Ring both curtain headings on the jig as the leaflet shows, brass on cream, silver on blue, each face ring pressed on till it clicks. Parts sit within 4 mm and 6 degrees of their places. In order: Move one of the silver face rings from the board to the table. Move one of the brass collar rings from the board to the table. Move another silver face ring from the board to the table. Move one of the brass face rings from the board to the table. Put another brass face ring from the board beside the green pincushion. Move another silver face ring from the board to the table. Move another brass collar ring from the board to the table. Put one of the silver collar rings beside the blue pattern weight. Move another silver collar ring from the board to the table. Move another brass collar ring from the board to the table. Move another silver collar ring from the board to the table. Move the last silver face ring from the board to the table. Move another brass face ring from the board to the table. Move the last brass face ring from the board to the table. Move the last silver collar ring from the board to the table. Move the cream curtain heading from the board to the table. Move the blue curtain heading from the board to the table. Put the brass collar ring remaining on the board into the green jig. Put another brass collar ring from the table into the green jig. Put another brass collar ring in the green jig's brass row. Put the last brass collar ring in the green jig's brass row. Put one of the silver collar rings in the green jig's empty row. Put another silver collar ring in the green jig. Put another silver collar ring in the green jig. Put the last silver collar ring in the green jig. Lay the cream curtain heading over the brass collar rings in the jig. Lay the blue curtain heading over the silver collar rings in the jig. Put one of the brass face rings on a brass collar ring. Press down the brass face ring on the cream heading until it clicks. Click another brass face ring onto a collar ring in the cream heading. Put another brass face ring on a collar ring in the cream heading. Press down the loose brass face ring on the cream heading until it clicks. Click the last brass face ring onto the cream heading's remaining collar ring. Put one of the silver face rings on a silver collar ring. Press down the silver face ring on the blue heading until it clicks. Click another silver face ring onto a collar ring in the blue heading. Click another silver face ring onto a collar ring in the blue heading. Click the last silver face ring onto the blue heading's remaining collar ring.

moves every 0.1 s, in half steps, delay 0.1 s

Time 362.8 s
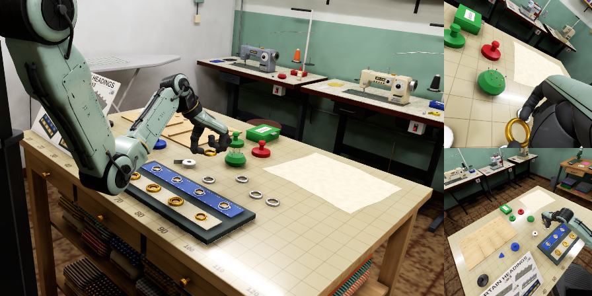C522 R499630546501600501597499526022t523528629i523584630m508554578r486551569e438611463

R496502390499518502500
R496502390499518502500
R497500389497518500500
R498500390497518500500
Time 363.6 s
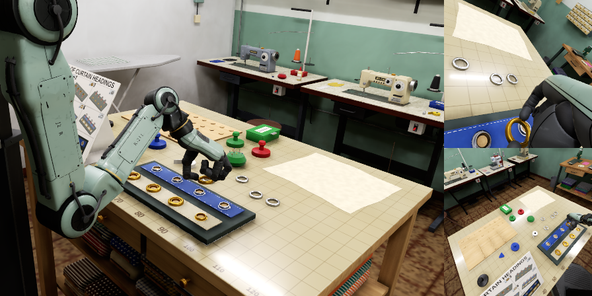C522 R497631494500600501600500497022t523528629i523584630m508554578r486551569e424618433

R497510399497516500500
R497510416497514500500
R498508444497510500500
R499504477
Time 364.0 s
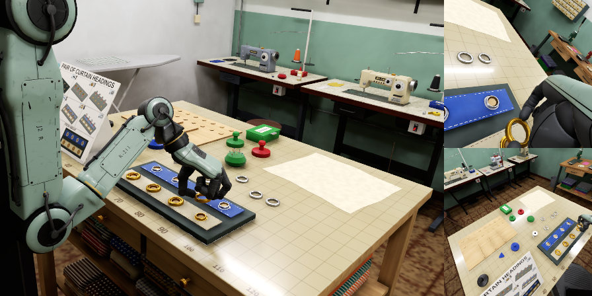C522 R497632479500600501599500489022t523528629i523584630m508554578r486551569e416618423

R501502496
hold
hold
R498522499t500507498i501492498m500500501r500500501
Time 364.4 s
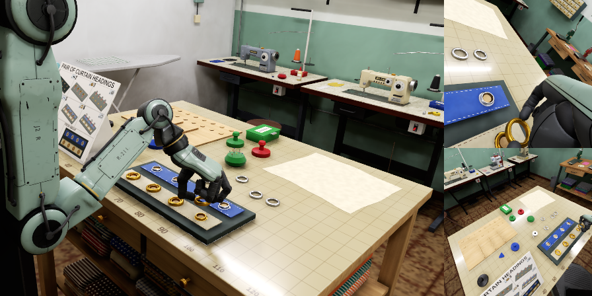C522 R497632479500600500599500488022t523528629i523584630m508554578r486551569e416618422

R498544499t501513496i502487495
R498546499t501516495i502484494m500500499r500501500
R498536499r500501499
R498528499t501517494i503483493m500500498r500501498
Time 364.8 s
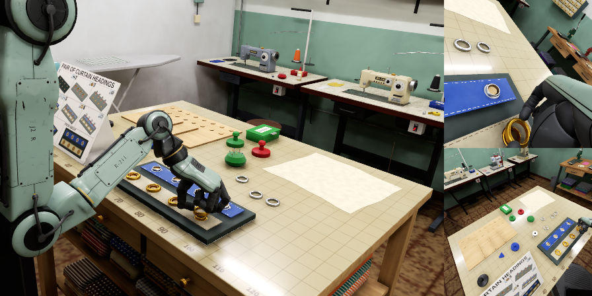C522 R496642478500600500599500488022t523528629i523584630m508554577r486552569e413617419

R500520500
R500514500
R500516500
R500522500
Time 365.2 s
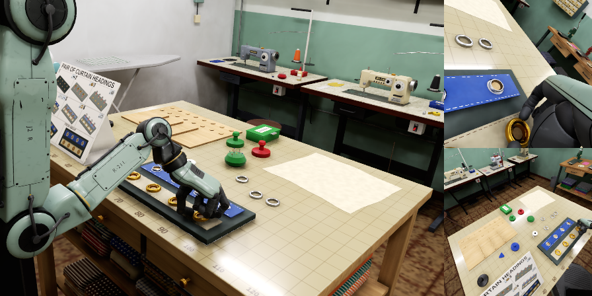C522 R496644478500600500599500489022t523528628i523584630m508553577r486552568e412617418

R500524500
R502514501
R503504500
R501502498
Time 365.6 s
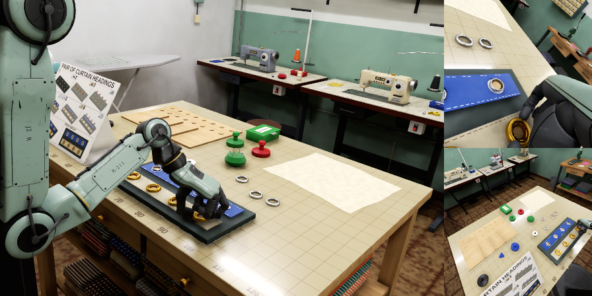C522 R496644478500600500599500489022t523528628i523584630m508553577r486552568e412617418

R500504500
hold
hold
R500502500t500509498i501491497
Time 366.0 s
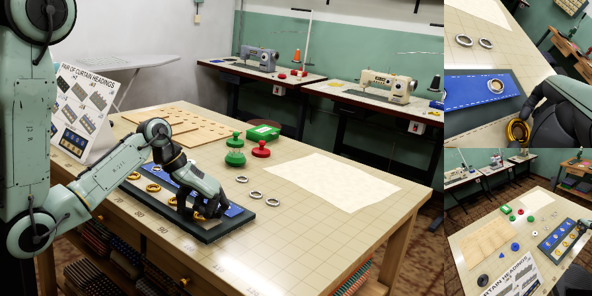C522 R496644478500600500599500489022t523528628i523584630m508553577r486552568e412617418

Rt499500500i500499500
R500500500t500499500i500501500
hold
R500498500t500498500i500501500
R502492501t500498500i500502500
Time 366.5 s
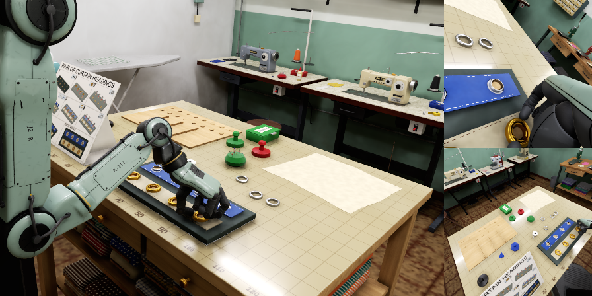C522 R496644478500600500599500488023t522527628i523585630m508553577r486552568e412617418

R505462504t500496501i500504500
R515432511t500497500i499504500m500499505r500498504
R540436529500498500500m500500507r500499506
R568454547m500500507r500499506
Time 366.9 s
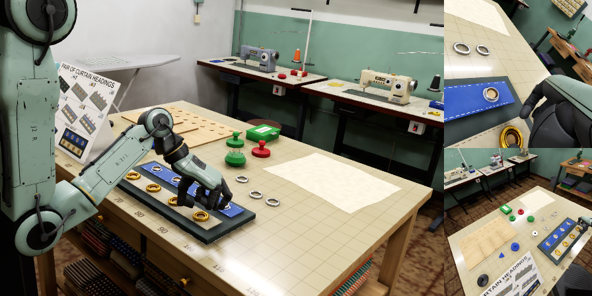C522 R501633482500600501599500489029t522523629i522589630m508553581r486550571e419618426

R582478557499498502500m500500507r500499506
R587492563500496500500m500499506r500498505
R587498563t499500500r500498504
R586500562501496498500r500499503
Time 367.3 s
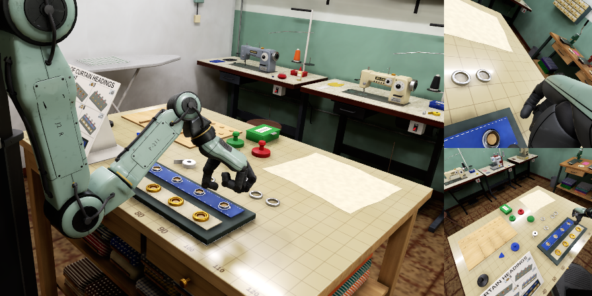C522 R520630495499600500600501491029t522523629i522590630m508552589r486548578e436616442

R586502562
R589508562501496498500
R585524560
R578538556502498497500
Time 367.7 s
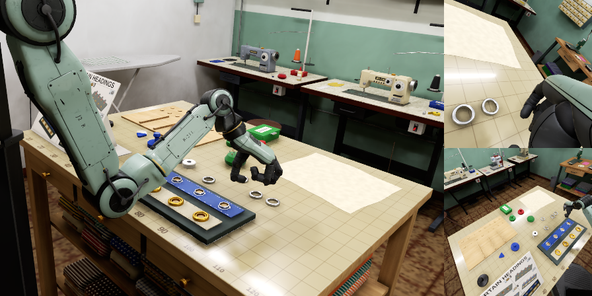C522 R539632509498600500600502494029t522523628i522590630m508552589r486548580e451610454

R563544546502498497500
R547540534
R523524519
hold
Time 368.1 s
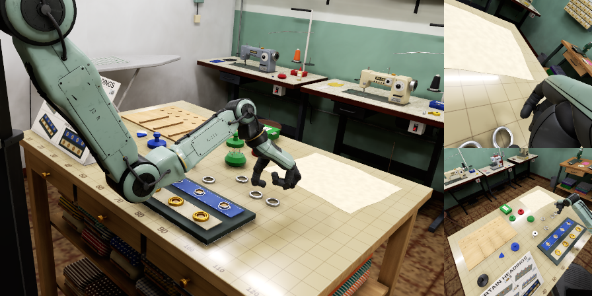C522 R550640516499600500600501495029t522523628i522590630m508552589r486548580e457606460

R498502499
hold
hold
hold
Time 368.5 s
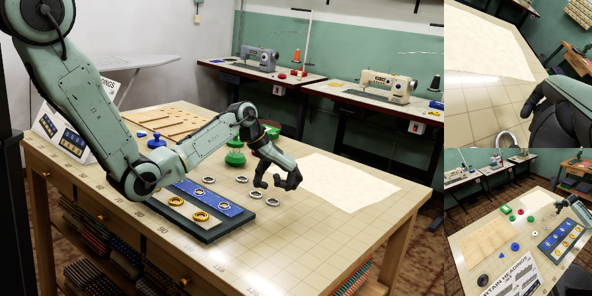C522 R550640516500600500600500495029t522523628i522590630m508552589r486548580e457607459

R497526498498498499500
R494552498
R494554498
R498540499
